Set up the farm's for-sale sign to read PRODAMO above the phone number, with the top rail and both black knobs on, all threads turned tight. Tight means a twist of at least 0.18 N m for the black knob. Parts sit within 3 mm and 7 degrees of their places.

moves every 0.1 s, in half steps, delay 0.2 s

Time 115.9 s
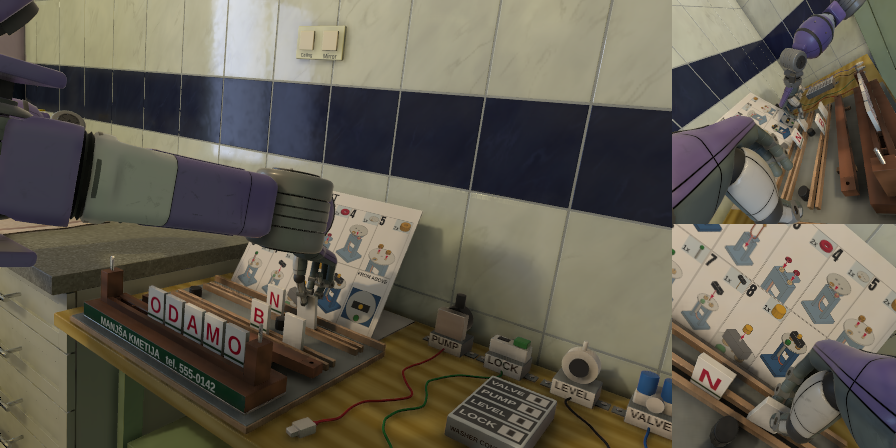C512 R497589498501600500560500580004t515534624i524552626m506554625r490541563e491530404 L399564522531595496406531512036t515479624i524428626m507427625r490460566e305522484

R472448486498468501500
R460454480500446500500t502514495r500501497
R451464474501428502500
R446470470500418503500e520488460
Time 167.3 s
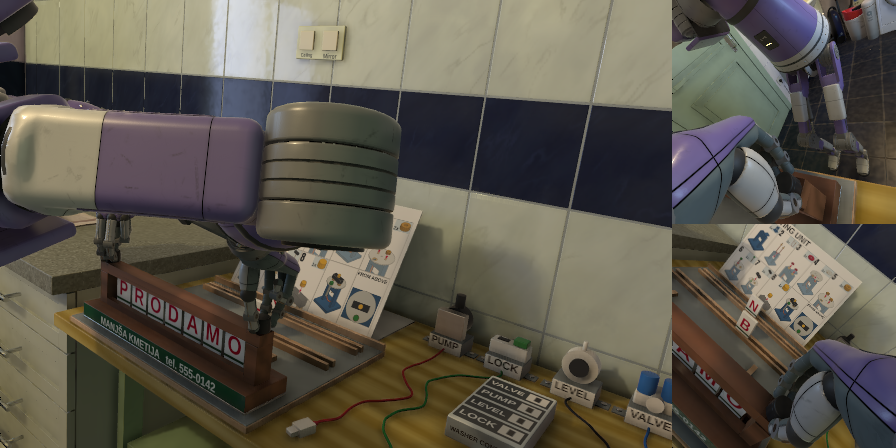C512 R482576431500600500553500585021t514528624i524564625m506564626r490543556e502511341 L402576492501600500500500600021t517472624i523435624m506435625r489457556e335515496

R500500500499622498500r500499502 L500500500502620503500e576492501
R500502500497622500500e490504634 L502500499502622503500t498484495i500505499e568484497
R500502500497620500500t502505499r500499502e477476621 L502500499502620503500e555466494
R500500500496604498500m500497499e472460597 L500500500502606503500t498486496e535466494
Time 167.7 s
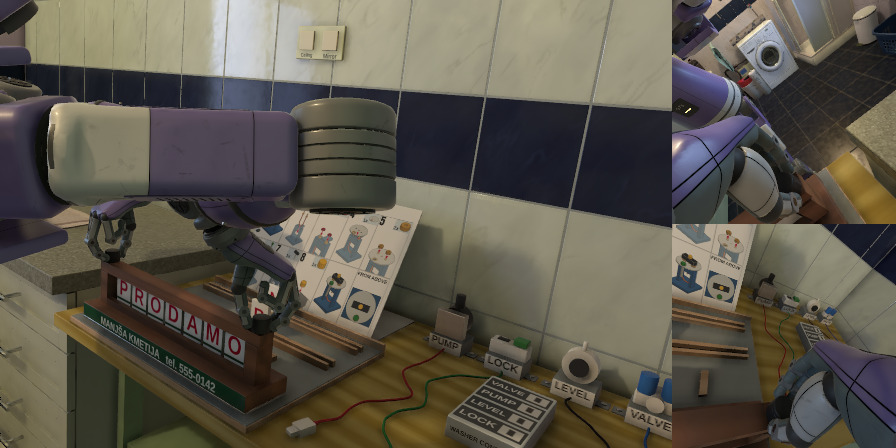C512 R482576431499600501598501519022t514527624i524565625m506565626r490542557e504510366 L402576492502600500573499569021t517471624i523435625m506435625r489457556e351513498

R500500500496578498500e475460571 L499500498502580503500e527462493
R500500500497546500500t502507499e481472539 L499500498501546502500t497488497i499504499
L497500500501520502500t497489497m500506498
R500500500497506500500m500496499r500501499 Li499503499
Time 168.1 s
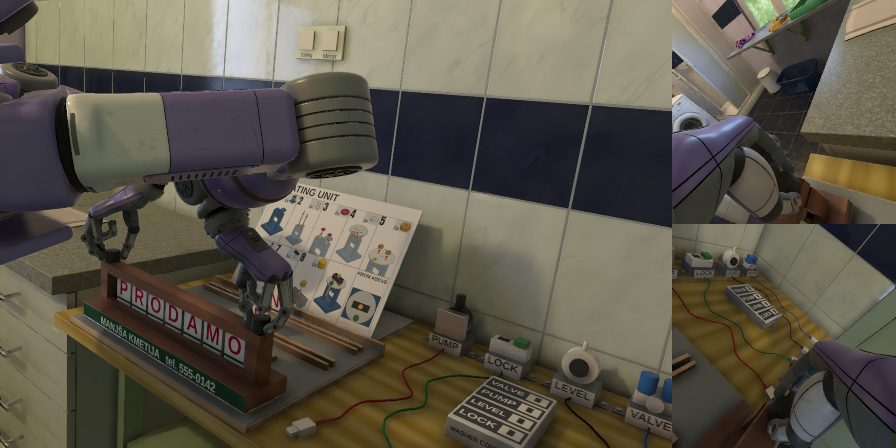C512 R482576431500600501589500455022t515527624i524565625m506565626r490542559e500504384 L402576492501600499600499510021t517471624i524435625m506435625r489457556e359507496

R500500500 Lt497489497m500505498
Rt502505499m500497499
Rt501503499m500498499r500500501
R500500500500498500500t501502500i500499500m500499500 Lt498495499i500501500m500502499
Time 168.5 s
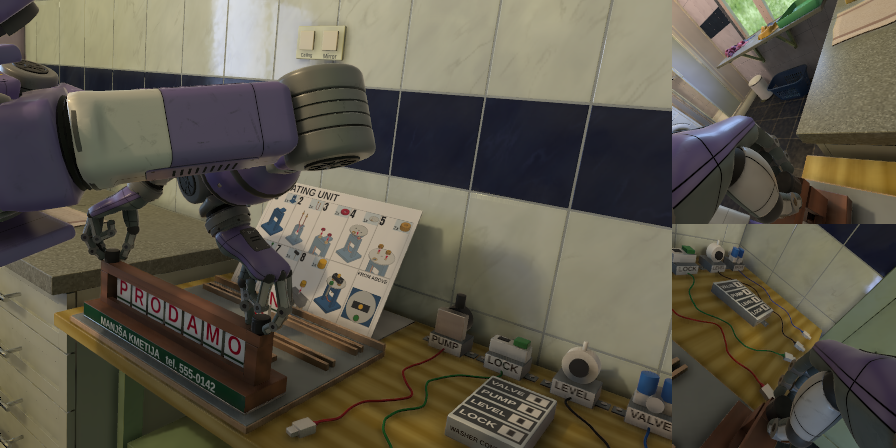C512 R482576431500600500587500451022t515528624i524565625m506565626r490542558e499502387 L402576492501600499600499506021t517471624i523435625m506435625r489457556e359505496

R500500500500494500500t499500500i500501500m500500501r500499500 L499500498503496500500t500501500i500499500m500500501e502494499
R500500500500488500500t500499500m500501500r500500499 L499500498503490500500m500499500e502494499
R500502500500484500500t500498500i500502500m500502500 L498500501501484502500t500502500i500498500m500498500
R500502500500474500500t500498500i500502500m500503499 L498500501501474502500t499502500i500498500m500498500
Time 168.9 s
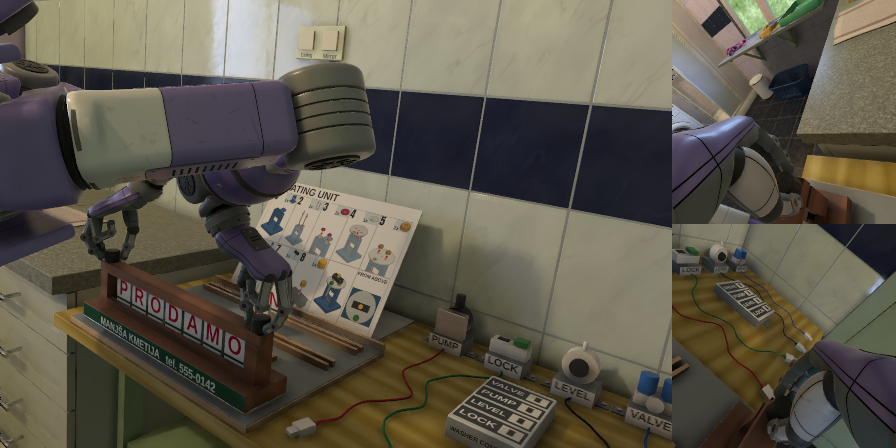C512 R482576431500600500588500453024t515527625i524566625m506565626r490542558e499502386 L402576492501600499600499508024t518473624i523434625m507434625r489457556e359505496

R500500500500460500500t500497500i500504500m500504500 L498500501501460502500t499503500i500496500m500496500
R500498500500440500500t500496500i500504500m500505500r500499504 L498500501501440502500t500503500i500498500
R500500500500420500500m500504500r500499505e513490441 L498500501500420500500t499503500i500498500r500501503e480508503
R500500500500402500500r500498506 L500500500502402499500i500499500m500499500r500501505
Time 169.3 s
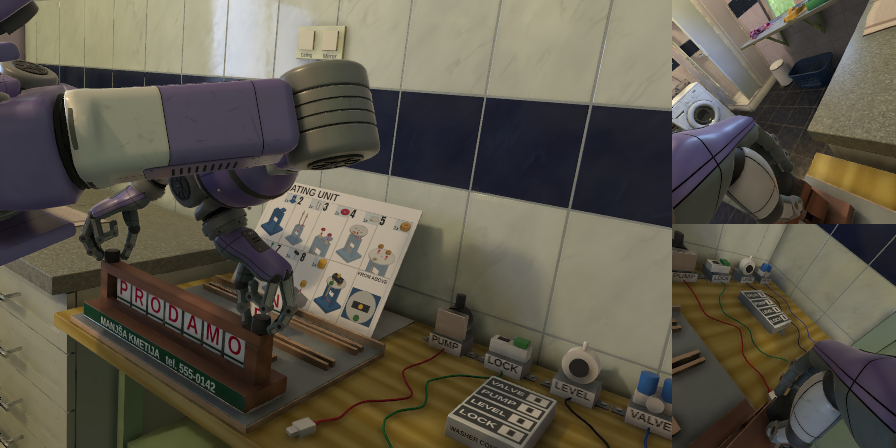C512 R482576431500600500597500474030t515524625i524569625m506569626r490542558e500501384 L402576492500600500595500530029t517475624i523431625m507431625r489457556e359506496

R499500498500390503500r500499505 L500500500502390499500i500498500m500499500e451508504
R499500498500382503500e515530355 L500500500500384500500t499501500r501501505
R499500498500382500500 L499500498500384500500r501501505
R502500499502388499500 L499502498500390500500t499500500e414506494
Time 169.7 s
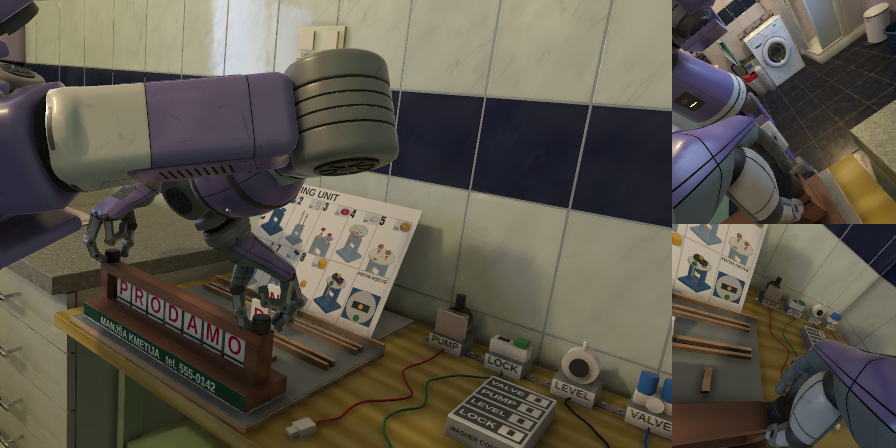C512 R482576431499600499590501544035t515522625i524571625m506572626r490540565e503501368 L402576492500600500552499585033t516478624i523429625m507429625r489458560e352508497

R502498499503396500500 L500500500499398498500t499500500r500501503
R502500499501408502500e485512432 L500500500499408498500e421500487
R503500500500416503500 L500500500500416497500
R501500502501422502500e495506479 L499500498502424499500
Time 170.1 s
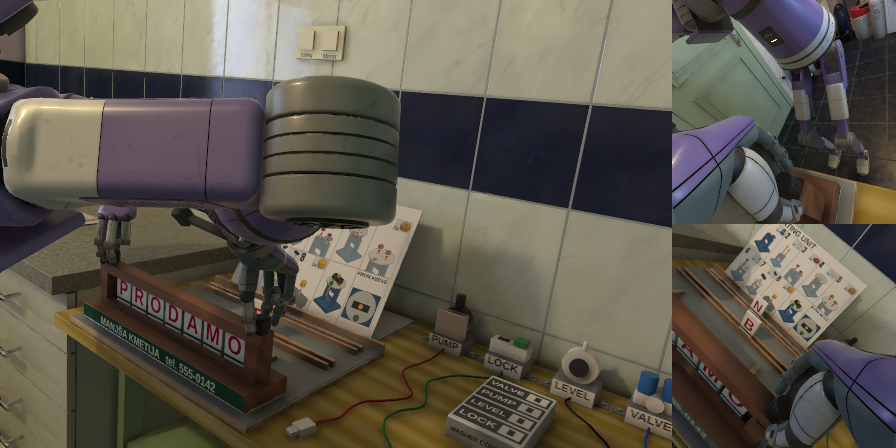C512 R482576430500600499533501594035t515522625i524571625m506572626r490540566e502507342 L402576492500600500479500598034t515478624i523429625m507429625r490459565e336509496

R501500502501426502500e501520492 L499500498500428500500
R503500500500424500500e506528505 L500500500499426498500
R503500500500420500500e509532518 L500500500499422498500e439496475
R498500501500420500500e510534530 L499500498499422498500
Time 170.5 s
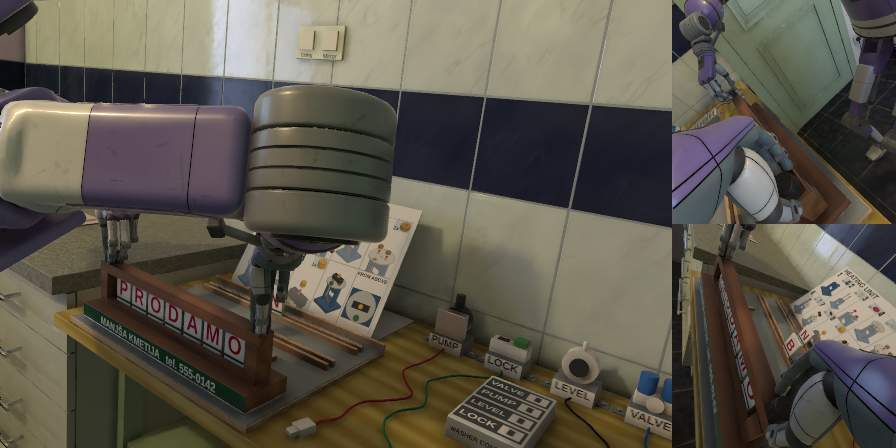C512 R482576431500600499473501596035t515522625i524571625m506572626r490540566e501511337 L402576492500600501426499567034t515478624i523429625m507429625r490460566e319509491

R498498501501418502500 L502496499500422500500
R497502500501420502500 L502502499500422500500e459508478
R500500500500420500500 L502500499499422498500
R500500500500418500500e507502540 L500500497499420498500e471534484
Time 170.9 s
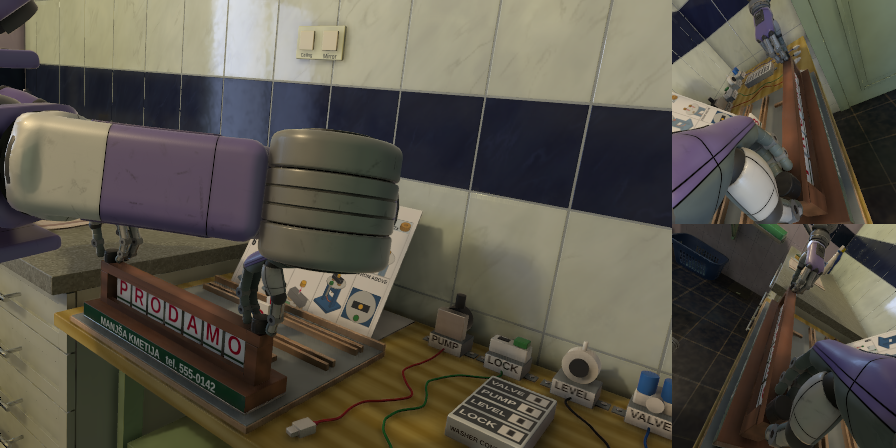C512 R482576431500600500430500571035t515522625i524571625m506572626r490540566e502515342 L402576492499600500403499525034t515478624i523429625m507429625r490460566e311508487

R501498502500418500500e506502538 L500498500500418500500e484538492
R500502503500416500500e504496584 L500502503500414500500
R500502503497412500500 L501500504502412499500e522512513
R500498503499404498500 L502496503502404499500
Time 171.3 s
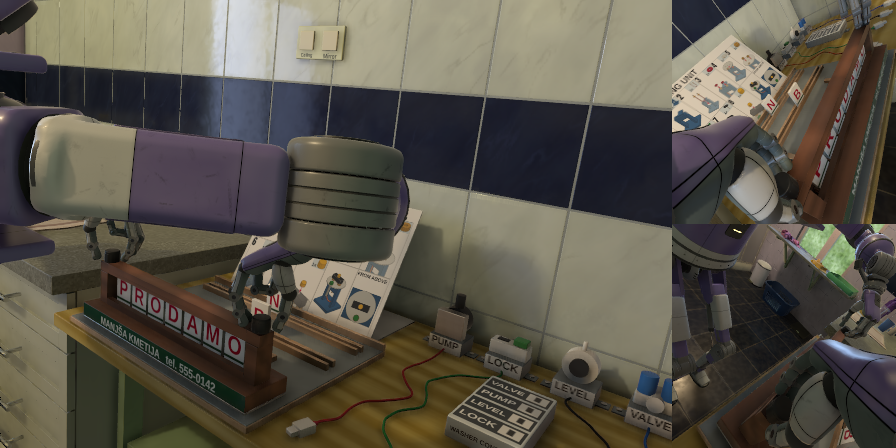C512 R482577430500600500401500515035t515522625i524571625m506572626r490540566e505517359 L402577492499600500407499462034t515478624i523429625m507429625r490460566e306514484

R500502500499396498500e490490587 L501500502500396500500
R501498502502388499500 L501498502500390500500
R503500500499382498500e480480581 L501500502500382500500
R502506499499384498500 L500504503500382500500
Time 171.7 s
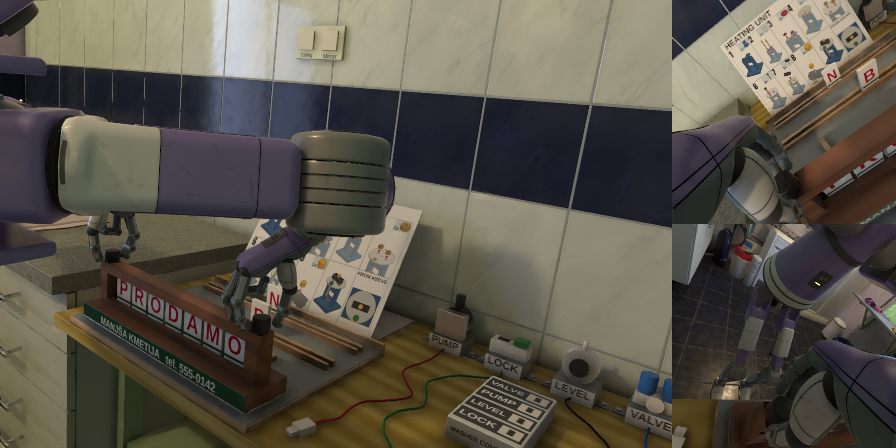C512 R482576431500600501417500445035t515522625i524571625m506572626r490540566e503515377 L402576492500600499456499410034t515478624i523429625m507429625r490460566e319514491

R500500500500380497500e481470559 L501500502501380502500e635490528
R498500501502380499500e478450548 L500502500500380503500e628454515
R500498500499396498500e482450533 L500498500500396503500e603434501
R502498499499422498500 L498496501500420503500e572444494
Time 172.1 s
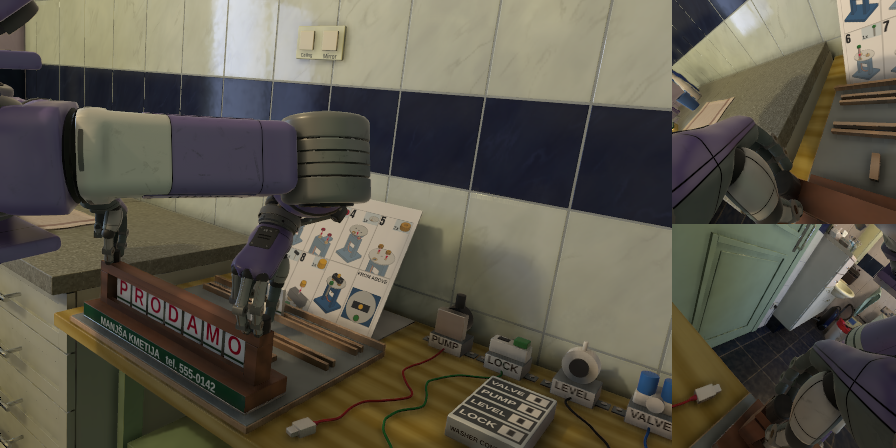C512 R482577431500600501486501401035t515522625i524571625m506572626r490540566e499509389 L402577492501600499537499407034t515478624i523429625m507429625r490460566e344511497

R499500498500452500500 L498498501500450503500
R500500500500478500500 L498500501501476502500
L500500500
L500500500
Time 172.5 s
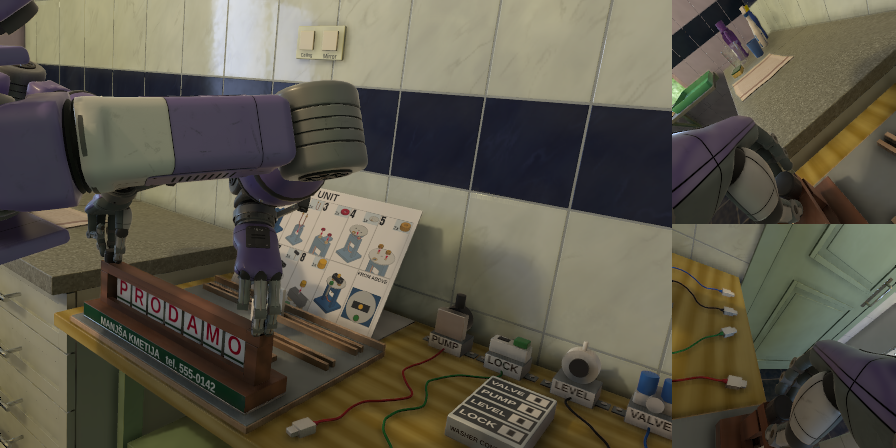C512 R482576431500600500525500403035t515522625i524571625m506572626r490540566e498506391 L402576492500600500570500428034t515478624i523429625m507429625r490460566e354504496

hold
hold
R500500500500504500500t500504500i500497500m500496500 L500500500500502500500t500497500i500501501m500502501
R500500500500508500500t500506500i500495500m500494500 L500500500500506500500t500495500i500507501m500508501
R500500500500512500500 L500500500500512500500t500495500i500510500m500505500
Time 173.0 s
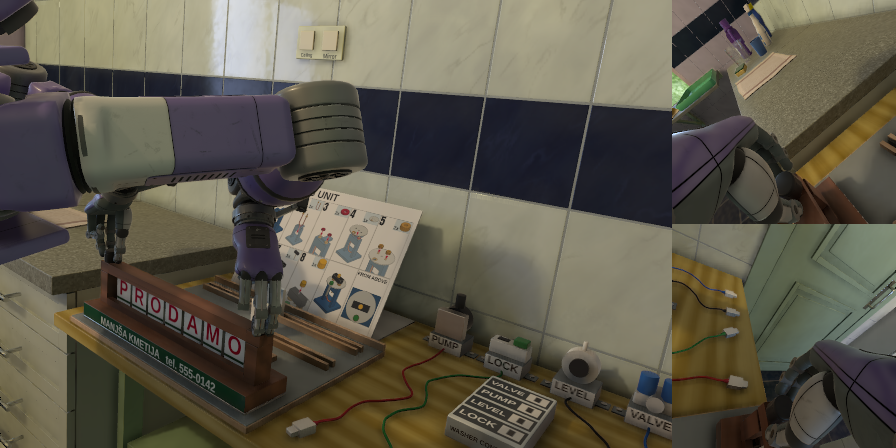C512 R482576431500600500525500403035t515522625i524571625m506572626r490540566e498506391 L402576492500600500570500429034t515478624i523429625m507429625r490460566e354504496

R500500500500516500500t500505500i500495500m500494500 L500500500500516500500t500495500i500506500m500506500
R500500500500528500500t500502500i500495500m500495500 L500500500500526500500t500495500i500504500m500502500
R500500500500542500500i500499500m500499499e502502496 L500500500498538501500t500494499i500504499m500504499
R500500500500562500500t501512496i499496498m500495497r500500499 L500500500498556501500t501484495i499509497m499509496r500500498e466490498
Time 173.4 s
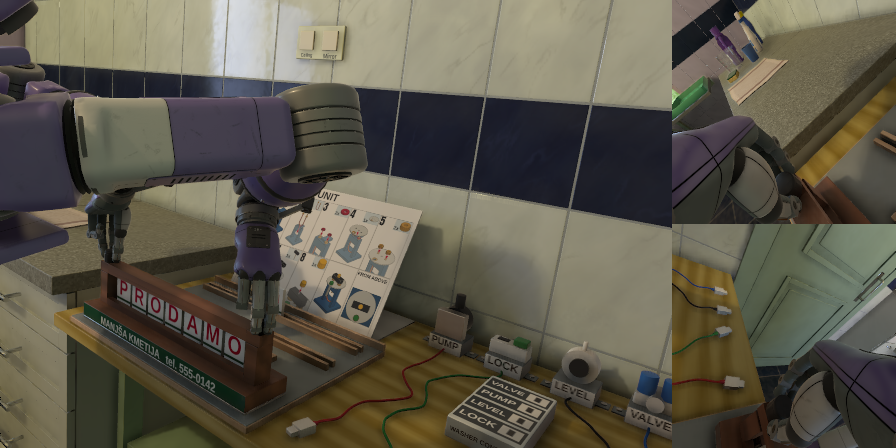C512 R482576431500600500515500401024t515527625i524566625m506566626r490540566e498506391 L402576492500600500563500423024t515474625i524435626m507434626r490460566e353504497

R500500500500580500500t503523492i498491497m500491495r500500497 L500502500500572500500t502476491i498513495m499513494r500500497
R500500500501594502500t504529489i498487496m500487494 L500500497500586500500m499512495e426488495
R499500498501602502500t504527490r500500497 L500500497500594500500t502475492i498513496m500512496r500500497
R499498498500604500500i498487496m499487495r500500497e517504443 L500500497500596500500t501475491m500512495r500500497
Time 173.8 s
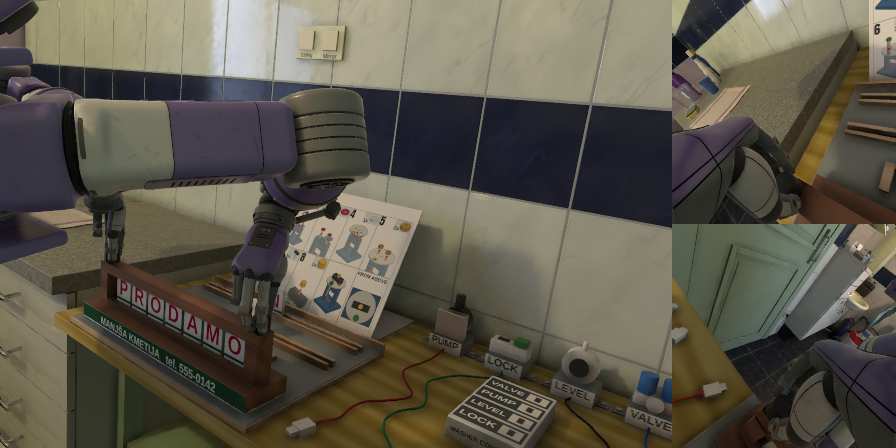C512 R482577431500600500468500405020t514529624i524565625m506565625r490540564e499507389 L402577492500600500525500403020t516472624i524437625m506437625r490460564e346502496

R499500498500606500500 L500500497499596498500t500478493i498513496m500511496e382534475
R500500500500582500500r500500497 L500500497499576498500t499477492i498514496m500512495r500500497
R498498501501560502500t505527490r500501497 L500500497500556500500t499474491i498516495m500513495
R498498501501530502500 L502500496500530500500t496473489i498517494m500513494r500499497
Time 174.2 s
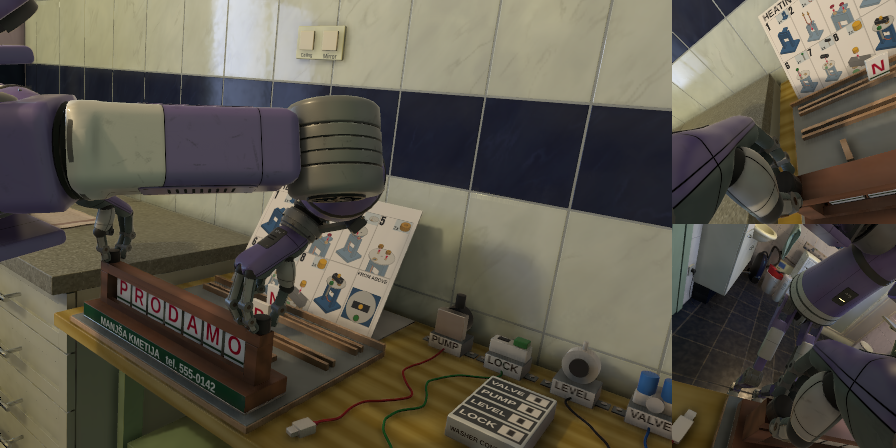C512 R483577431500600500413500451019t513529624i524564625m506564625r490540561e502509379 L402576492500600500461500408020t519471624i524436626m506437625r490460560e326504493

Rt508527490r500501498 Lt495473490
R497500502502502499500 Lr500499498
Rt510527490r500501498
hold
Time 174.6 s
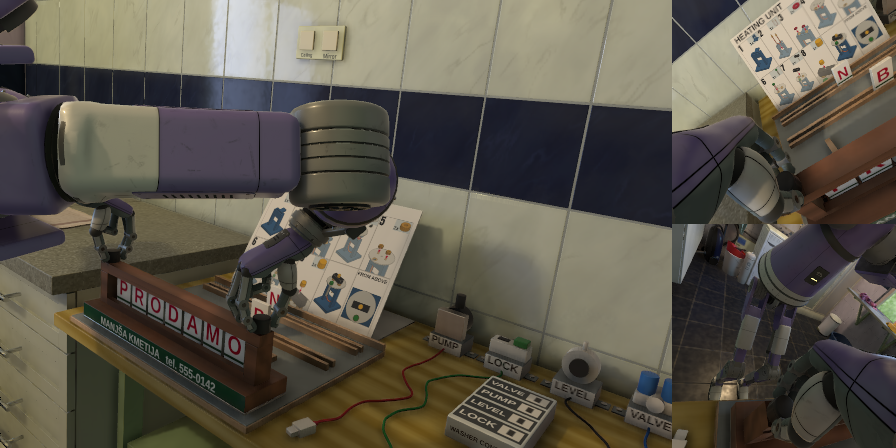C512 R483577431500600500405500468019t511529624i524563625m506564625r490542557e503510372 L402576492500600500445500417019t520471624i524437626m505437625r490459557e317507490

R498498501500506500500 L500500497500506500500t493474490r500499499
R498500501500540500500 L502500496500524500500e476514491
R498500501502578499500e507500435 L502500496498542501500
R498500501502600499500 L500500497497554500500
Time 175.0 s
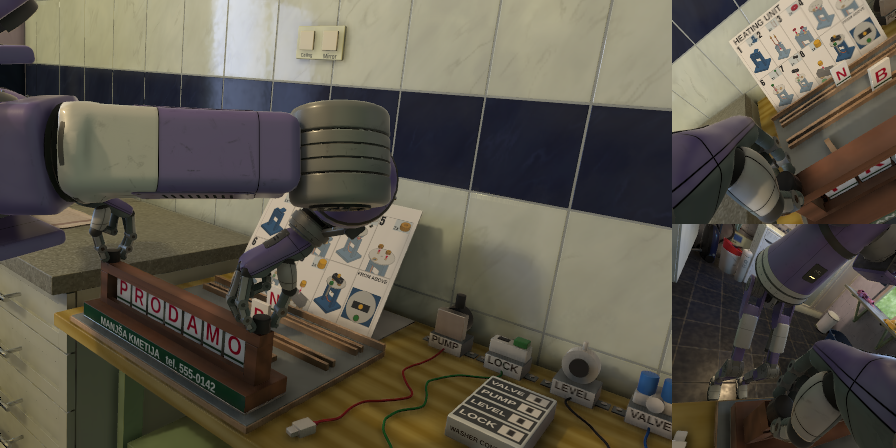C512 R483576431500600500404500473019t512529624i524563625m506564625r490542556e503510372 L402576492500600501442500418019t520471624i524437626m505437625r490458556e317508490

R498498501502604499500t511528490r500501500e499498401 L500500497497556500500t492474490i497515495r500499500
R500500503502606499500t514528489 L502500496498556501500
R498500501503602500500e490496416 L502500496500554500500t491474490m501512495
R500498500503566500500t519527490i497488496 L502500496500536500500t490473489i498517494e489504496
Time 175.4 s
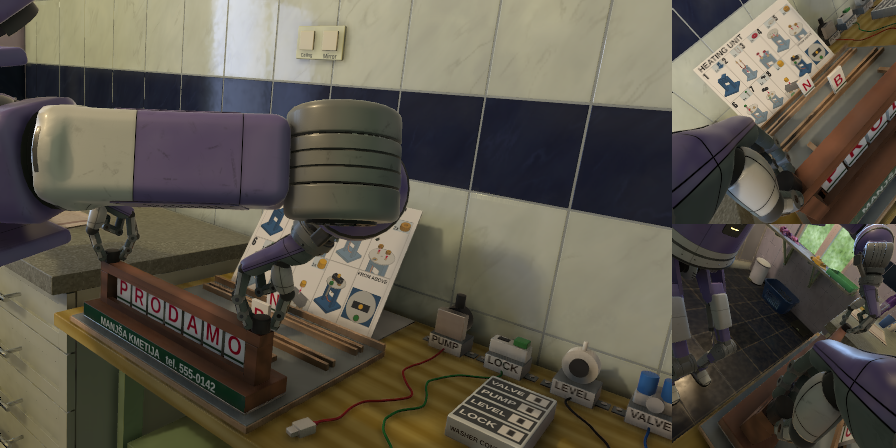C512 R482577431501600499408501539018t507530623i525563625m505563625r490543556e504510356 L402576493500600500417500444019t520471624i524436626m505438625r490457556e309511486

R500498500501526502500 L504500495497516500500
Rt518524491i496486495m500497499 Lt488474489m501510495
R497498500t518522492i496487495m500499500
R496498498500506500500t517519493i496489496m501502501 L501500494t487475490i498516495m501509496
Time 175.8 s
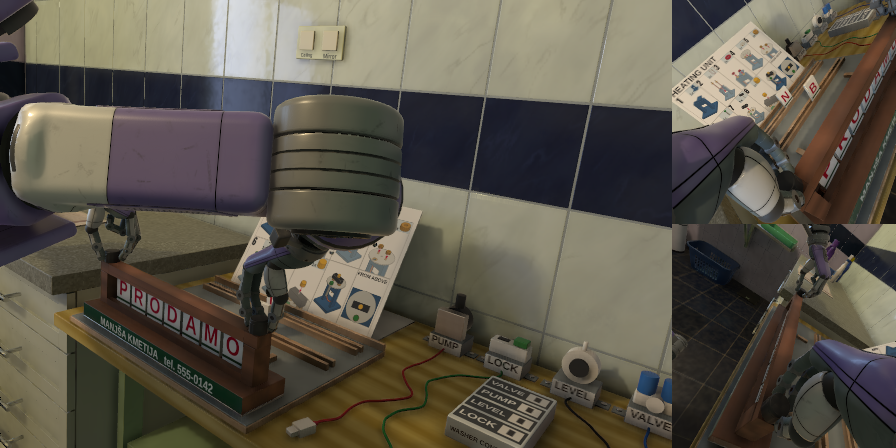C512 R483577431500600500430500571013t509532623i525564625m505557622r490543556e503510345 L402576493500600501408500461019t521471624i523436626m505439625r490457556e306512484

R497498500499530498500t516518494i497490496
R496500498499556498500t511516494i498491497m500499499 Lt487473489
R493500498499570498500t508520493i499492497m500497498
R492498499500568500500t501523491i500494498m500495497 Lt487475490i498515495
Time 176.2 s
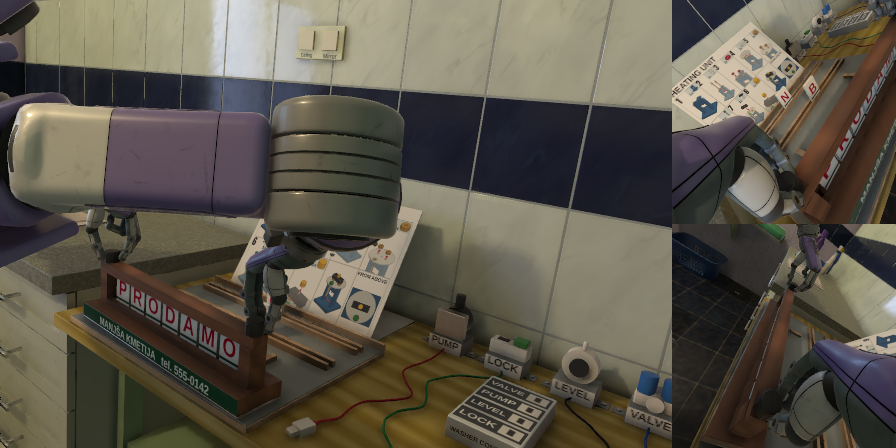C512 R483577431500600500440500580012t517532624i522560623m506558623r490543556e502510343 L402576492500600501408500462019t520471624i523436626m505439625r490457556e306512484

R491498502501544502500t502524491i500494498m500496498 L502500496
Rt504525491i500492499m500495499 Lt488476491i499514495m501508497
R494498502500504500500t507519493i499494499
Rt507513496i500496499m500498501 Lt488477491
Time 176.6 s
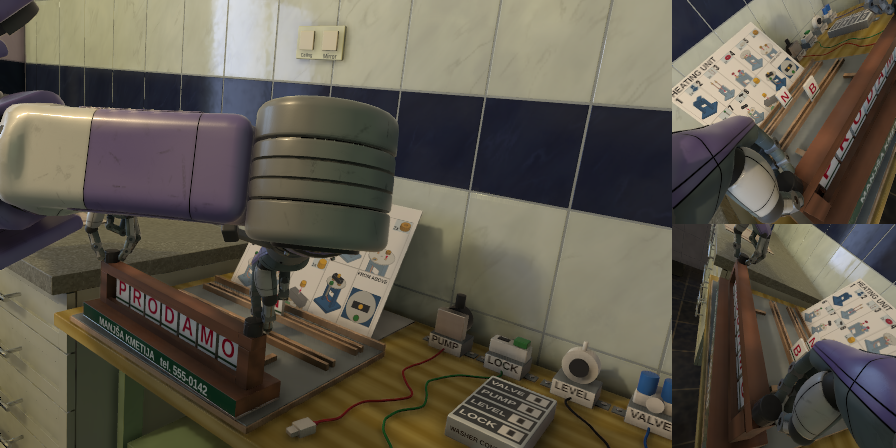C512 R483577431500600500474500597000t510539621i522556622m506553620r490543556e501511337 L402576492500600501408500461019t519471624i523436626m505439625r490457556e306512484

Rt504503499i500499500m500497500
R499500496t504501501i500500501m500498501 Lt488478492i498513496m501507497
R502494496t503494502i501506502m500504501r500499502
R506486498t503480504i501516502m500515502r500499505
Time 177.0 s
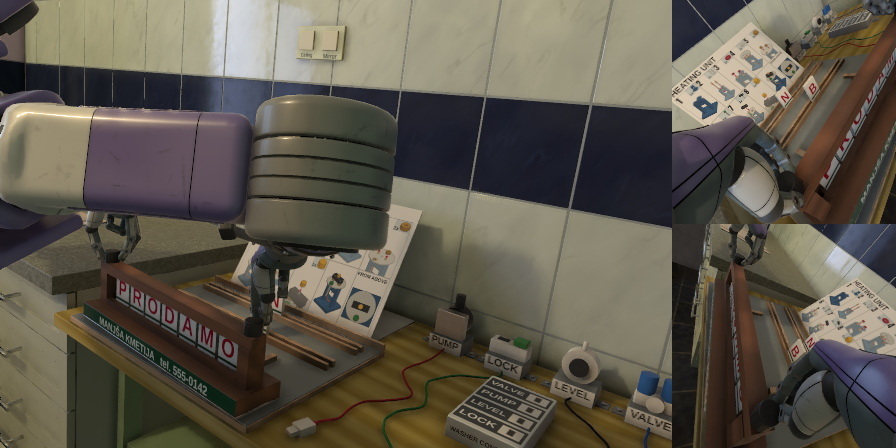C512 R483576431500600501476499597000t512545620i523554623m506555623r490543556e501510337 L402576493500600501408500462019t519472624i525436626m506439625r490457556e306512484

R503476498t502472504i501523502m500519502r500497509
R499474496499502498500t502471503i501519501m500519501
R496484491499518498500t503476501i500511500r500499505
R494492489499538498500t501490500r500500502 Lt489479492i498512496
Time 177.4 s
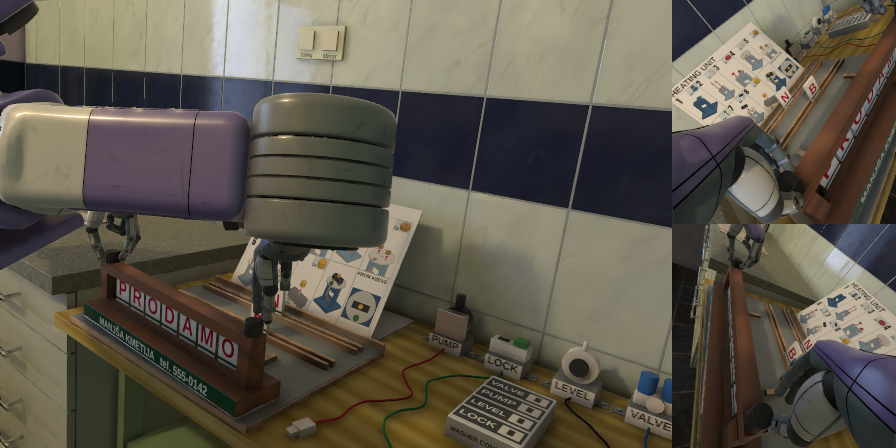C512 R483572431500600500476500597037t514522624i524575626m506573625r490540564e500510336 L402576493500600501408500462019t519472624i525436626m506439625r490457556e306512484

R489498486497558500500t500499500 L502500496498502501500
R488496487500568500500 Lm501506497
R489496488502562499500 Lt488478492i498513496m501507497
R493496490502548499500t500502500 Lt488477492
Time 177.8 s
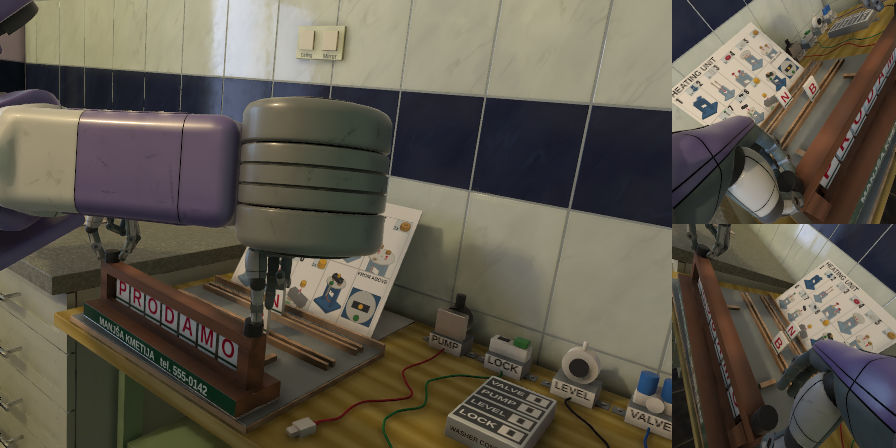C512 R481571429500600499505501600051t515513624i524578625m506578625r490540566e499510334 L402576493500600501408500462019t519472624i525436626m506439625r490457556e306512484

R496498495500528500500 Lt488476491
Lt488477491
hold
Lt489478492
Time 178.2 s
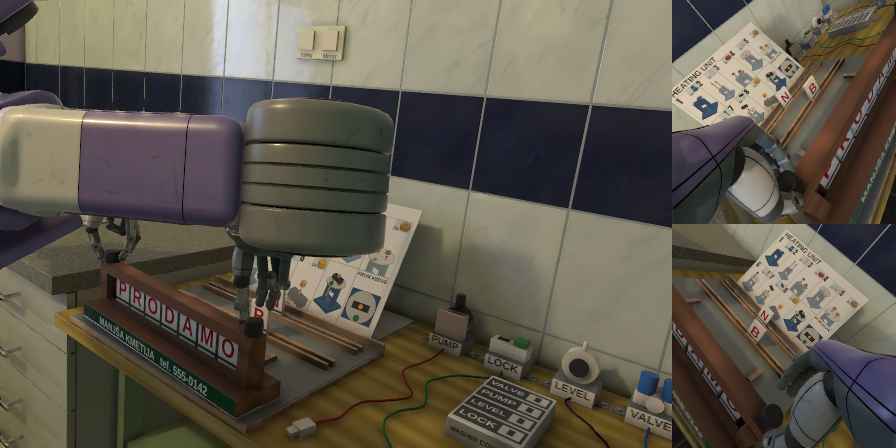C512 R480570428501600500534500594048t515515624i524578625m506578625r490540566e500510335 L402576493500600501408500462019t519472624i525436626m506439625r490457556e306512484

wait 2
R500508497t500506500i500495500m500495500
R500516497501500502500t500511500i500489500m500489500
R499522496t500512500i500488500m500488500
R499522498t500511500i500488500m500488500
